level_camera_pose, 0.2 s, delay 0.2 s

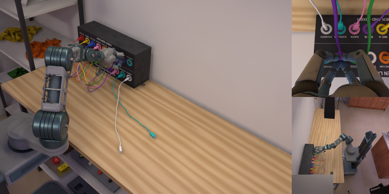R -103 851 1428, 58 46 67, -32 -63 71, 5, tips 0 -16 154, 17 0 155, 0 8 152, -9 0 152. Base. Camera 1026, 3 62 79, 100 -5 0
R474713607558546567468437571005t500500500i500500500m500500500r500500500 B500500500

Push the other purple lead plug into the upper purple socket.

R474713607558546567468437571007t500498500i502500500m500502500r498500500
